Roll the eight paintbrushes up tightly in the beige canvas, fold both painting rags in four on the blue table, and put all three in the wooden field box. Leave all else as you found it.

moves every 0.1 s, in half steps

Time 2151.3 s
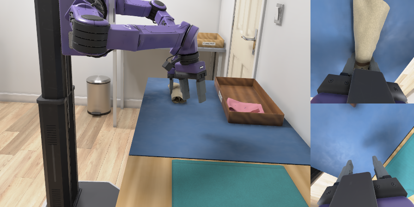C519 R536587517520598499567486427061e458527467 L529618628500600500400500501041e501527699

hold
hold
hold
hold
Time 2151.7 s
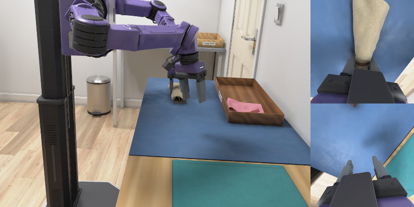C519 R536587517520598499567486427061e458527467 L529618628500600500400500501040e501527699

hold
hold
hold
hold
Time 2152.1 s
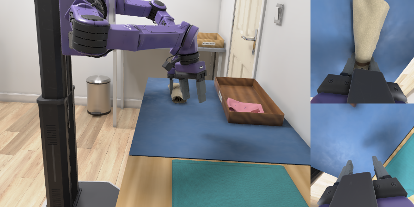C519 R536587517520598499567486427061e458527467 L529618628500600500400500501040e501527699

hold
hold
hold
hold
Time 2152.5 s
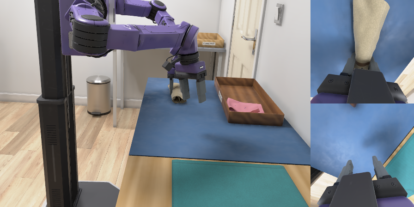C519 R536587517520598499567486427061e458527467 L529618628500600500400500501040e501527699

hold
hold
hold
hold
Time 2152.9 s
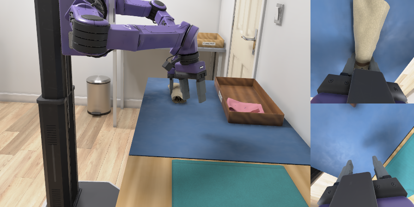C519 R536587517520598499567486427061e458527467 L529618628500600500400500501040e501527699

hold
hold
hold
hold
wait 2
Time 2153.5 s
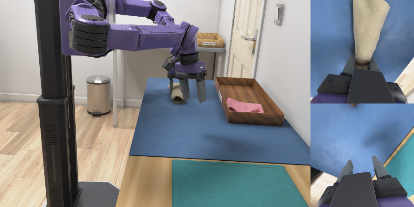C519 R536587517520598499567486427061e458527467 L529618628500600500400500501040e501527699

hold
hold
hold
hold
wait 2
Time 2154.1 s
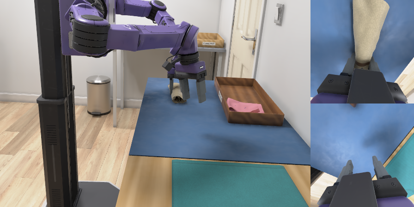C519 R536587517520598499567486427061e458527467 L529618628500600500400500501040e501527699

hold
hold
hold
L500498500
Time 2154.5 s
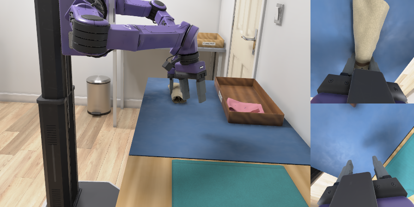C519 R536587517520598499567486427061e458527467 L529618628500600500400500501040e501527699

L500496500
L500492500
L500490500500500497500
L500488500500500494500
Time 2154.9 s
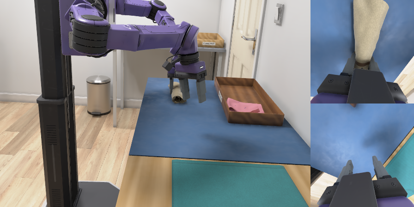C519 R536587517520598499567486427061e458527467 L529617628500600500400500501040e501527699

L500488500499500493500
L500488500501500492500
L500486500499500490500
L500484500501500489500
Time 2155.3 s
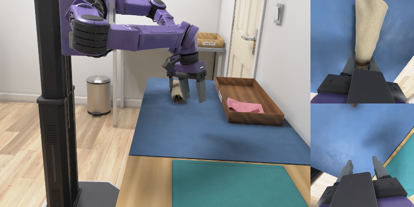C519 R536587517520598499567486427061e458527467 L529615628505600500400505501040e500525700

L500482500499500487500
L500482500499500487500
L500482500499500490500
L500488500499500493500
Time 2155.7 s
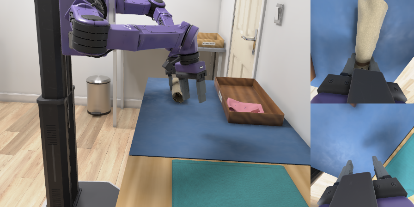C519 R536587517520598499567486427061e458527467 L529612628512599500401512501040e500524702

hold
hold
L500498500
hold
hold
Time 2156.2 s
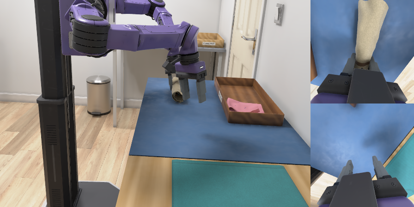C519 R536587517520598499567486427061e458527467 L529612628514599500401514501040e499523702

hold
hold
hold
hold
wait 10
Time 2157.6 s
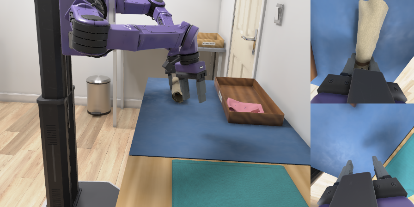C519 R536587517520598499567486427061e458527467 L529611628514599500401514501040e499523702

hold
hold
hold
hold
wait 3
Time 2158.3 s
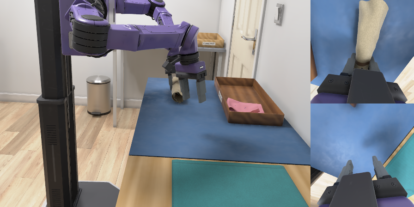C519 R536587517520598499567486427061e458527467 L529611628514599500401514501040e499523702

hold
hold
hold
hold
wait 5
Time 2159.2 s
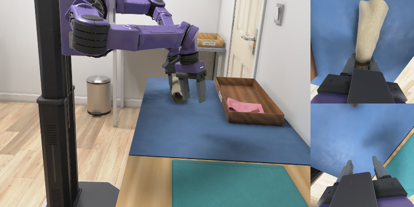C519 R536587517520598499567486427061e458527467 L529611628514599500401514501040e499523702

hold
hold
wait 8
L500498500
L501494502
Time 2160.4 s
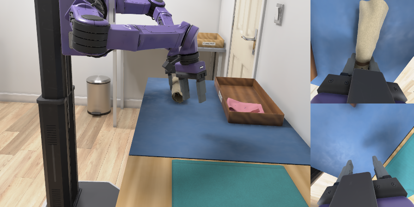C519 R536587517520598499567486427061e458527467 L529611628514599500401514501040e499523702

L503490500500500497500
L506486500
L508480501502500496500
L511476504500500494500e495492507
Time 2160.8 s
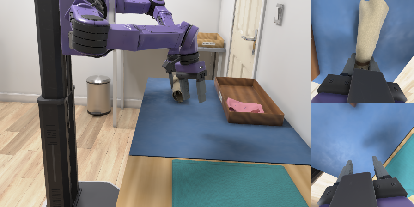C519 R536587517520598499567486427061e458527467 L530609628516599500401516501040e499522702

L514472504500500494500e495492507
L517472504499500493500e494492508
L521472503499500493500e495492507
L522472504499500493500
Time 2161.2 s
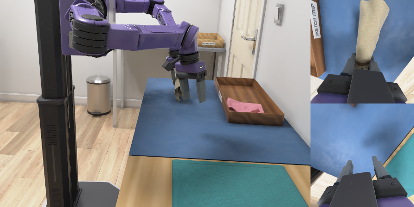C519 R536587517520598499567486427061e458527467 L533604629519598500402519501040e498521704

L525474505500500494500
L525476505500500494500
L527478503500500494497
L528478505500500494496
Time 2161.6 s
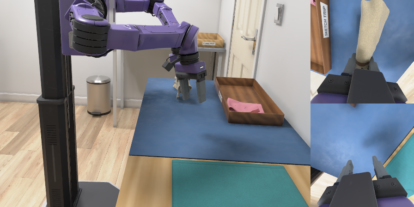C519 R536587517520598499567486427061e458527467 L537600630523597500403523501036e498519704

L528480505
L529482506499500496497
L529484506499500496500
L529486506500500494497
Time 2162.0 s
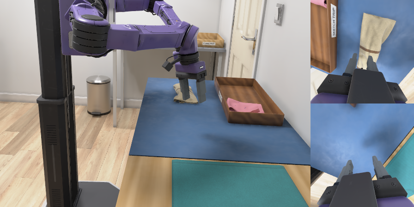C519 R536587517520598499567486427061e458527467 L542598630525597499403525501033e498517704

hold
L508496501502500499497
L503498500500500500500
L501500502500500500497
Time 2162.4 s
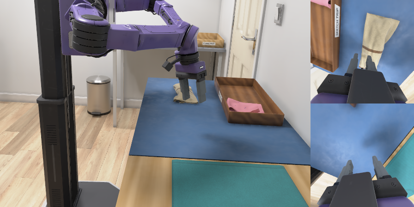C519 R536587517520598499567486427061e458527467 L544597631526597500403526501024e498517704

hold
L498500501500500500497
hold
L500500500500500500497
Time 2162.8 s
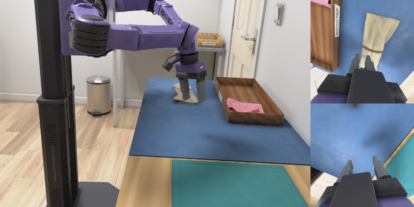C519 R536587517520598499567486427061e458527467 L544597631526597500403526501018e498517704

hold
L500500500500500500497
hold
hold
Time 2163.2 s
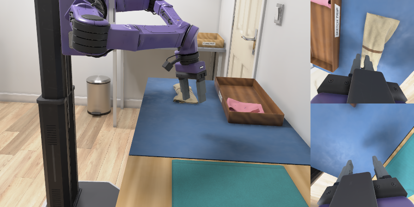C519 R536587517520598499567486427061e458527467 L544597631526597500403526501015e498517704

L497504500500500503512
L493508498500498506537
L488514495501496513500
L483518493499496517525
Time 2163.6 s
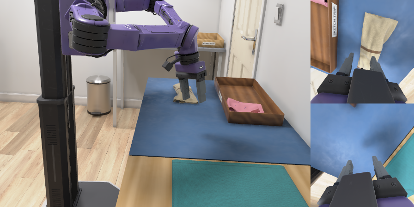C519 R536587517520598499567486427061e458527467 L543598631522598500402522500067e498517703

L482522492499496520500
L482526494499494520517
L485530498500494521500
L486534499501496520500
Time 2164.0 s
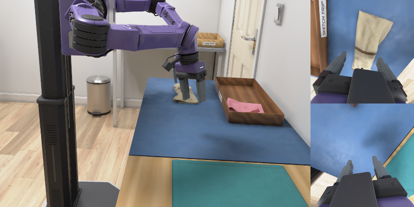C519 R536587517520598499567486427061e458527467 L540602630512599500401512497094e500518701

L489542499500498518500
L490548501499498514500e508530485
L493544501499500511500e505530490
L496538501499500508500
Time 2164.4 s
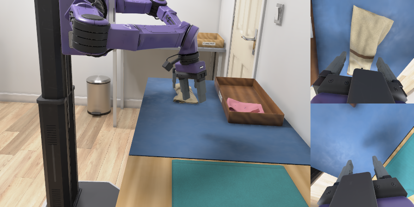C519 R536587517520598499567486427061e458527467 L538609630502600500400502496094e502522699

L498536501
L500538500
L499538498
L500532500
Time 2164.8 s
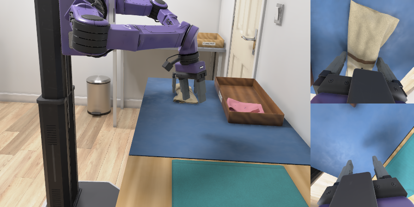C519 R536587517520598499567486427061e458527467 L538616630500600500400500496094e503525697

L500520500
hold
L500502500
hold
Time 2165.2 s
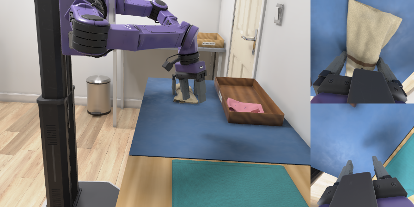C519 R536587517520598499567486427061e458527467 L538618630500600500400500496094e503527696

hold
L500500500500500500497
hold
L500500500500500500497
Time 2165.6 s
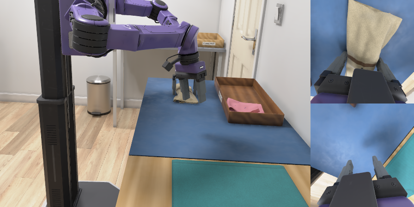C519 R536587517520598499567486427061e458527467 L538618630500600500400500496088e503527696

hold
L500500500500500500497
hold
L500500500500500500497
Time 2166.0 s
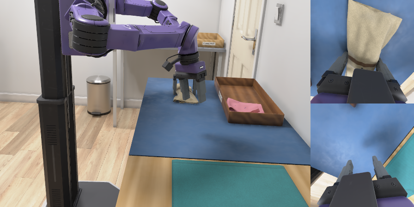C519 R536587517520598499567486427061e458527467 L538618630500600500400500496082e503527696

hold
L500500500500500500497
hold
L500498500500500500497
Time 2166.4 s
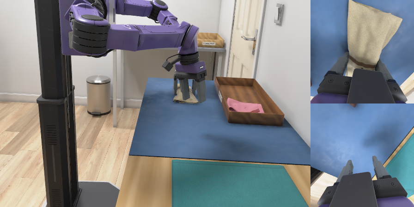C519 R536587517520598499567486427061e458527467 L538619630500600500400500496076e503527696

hold
hold
L498500501
L498500501500500500497
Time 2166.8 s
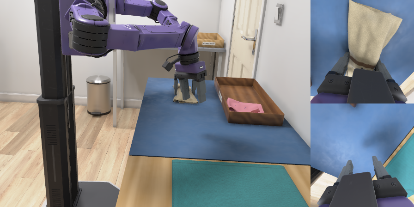C519 R536587517520598499567486427061e458527467 L538618630500600500400500496073e503526696

L498500501500500500509
L500500500500500500497
hold
hold
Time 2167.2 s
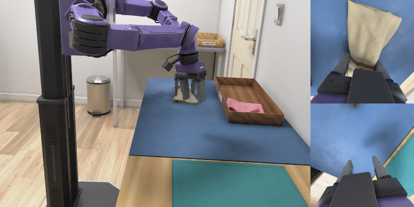C519 R536587517520598499567486427061e458527467 L538618630500600500400500496070e503526696

hold
L500500500500500500497
L500500500500500500509
L500500500500500500497
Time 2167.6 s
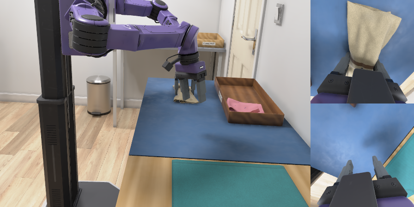C519 R536587517520598499567486427061e458527467 L538618630500600500400500496066e503526696

hold
hold
hold
L500500500500500500497
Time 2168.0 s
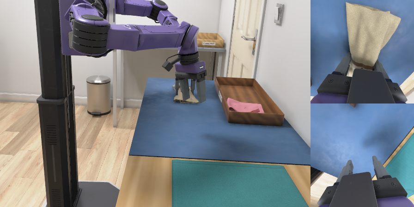C519 R536587517520598499567486427061e458527467 L538618630500600500400500496061e503526696

L500500500500500500496
hold
hold
L500500500500500500497
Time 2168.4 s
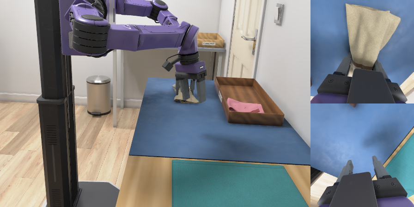C519 R536587517520598499567486427061e458527467 L538618630500600500400500496060e503526696

L500500500500500500496
hold
hold
hold
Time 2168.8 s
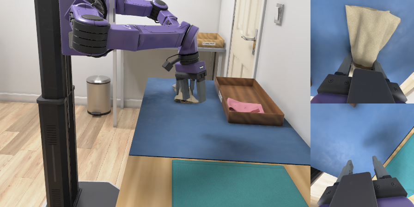C519 R536587517520598499567486427061e458527467 L538618630500600500400500496057e503527696

hold
hold
hold
hold
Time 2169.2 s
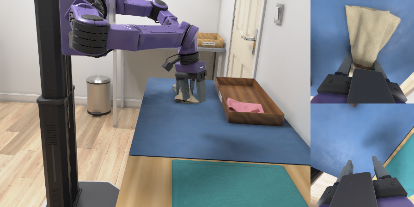C519 R536587517520598499567486427061e458527467 L538618630500600500400500496057e503527696

hold
hold
hold
hold
hold
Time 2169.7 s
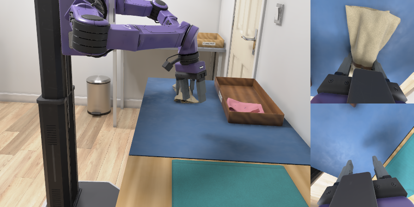C519 R536587517520598499567486427061e458527467 L538618630500600500400500496057e503527696

hold
hold
hold
hold
hold
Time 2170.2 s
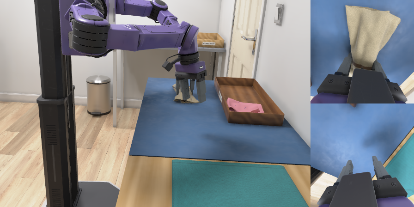C519 R536587517520598499567486427061e458527467 L538618630500600500400500496057e503527696

hold
hold
hold
hold
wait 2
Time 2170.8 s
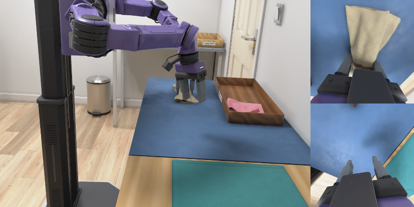C519 R536587517520598499567486427061e458527467 L538618630500600500400500496057e503527696

hold
hold
hold
hold
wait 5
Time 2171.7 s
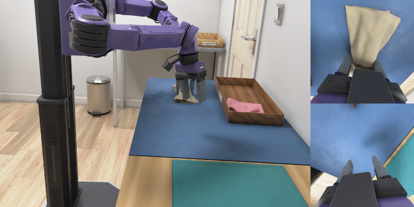C519 R536587517520598499567486427061e458527467 L538618630500600500400500496057e503527696

hold
hold
hold
hold
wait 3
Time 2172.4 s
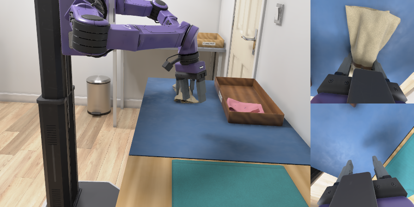C519 R536587517520598499567486427061e458527467 L538618630500600500400500496057e503527696

hold
hold
hold
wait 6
L498500501500500500497
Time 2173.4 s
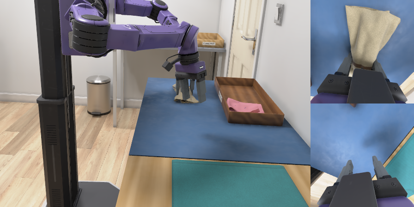C519 R536587517520598499567486427061e458527467 L538618630500600500400500496055e503527696

L498500501500500500496
hold
L500500500500500500497
hold
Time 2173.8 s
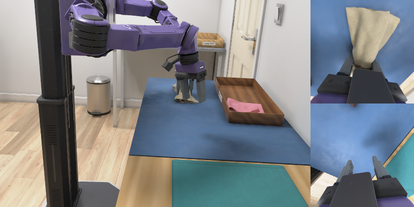C519 R536587517520598499567486427061e458527467 L538618630500600500400500496050e503526696

hold
L500500500500500500497
hold
L500500500500500500497
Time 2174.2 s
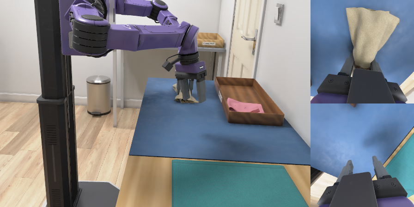C519 R536587517520598499567486427061e458527467 L538618630500600500400500496045e503526696

hold
L500500500500500500497
hold
L500500500500500500497
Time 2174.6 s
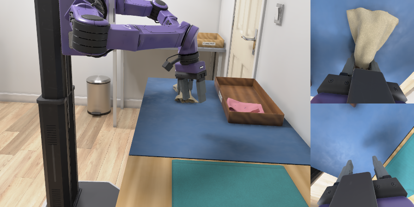C519 R536587517520598499567486427061e458527467 L538618630500600500400500496040e503526696

hold
hold
hold
hold
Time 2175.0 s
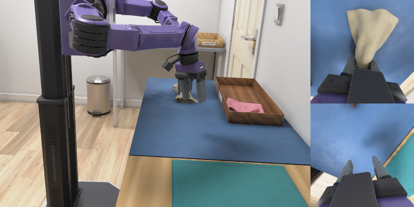C519 R536587517520598499567486427061e458527467 L538618630500600500400500496039e503527696

L500500500499500498497
L500500500499500498496
hold
hold
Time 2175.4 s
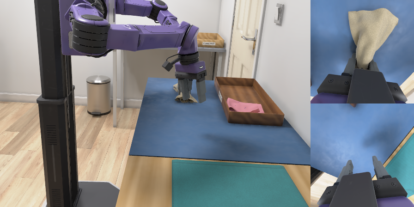C519 R536587517520598499567486427061e458527467 L538618630500600499400500496036e503527696

hold
hold
hold
hold
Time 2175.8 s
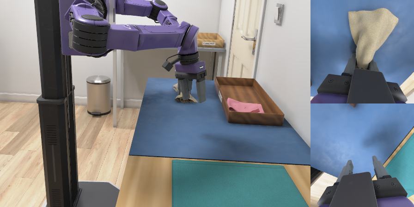C519 R536587517520598499567486427061e458527467 L538618630500600499400500496036e503527696

hold
hold
hold
hold
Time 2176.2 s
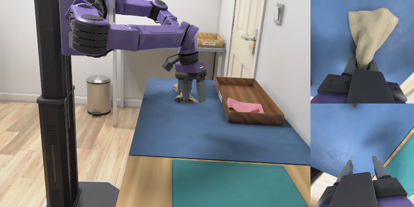C519 R536587517520598499567486427061e458527467 L538618630500600499400500496036e503527697

hold
hold
hold
hold
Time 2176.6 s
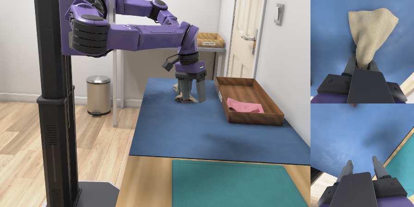C519 R536587517520598499567486427061e458527467 L538618630500600499400500496036e503527697

hold
hold
hold
hold
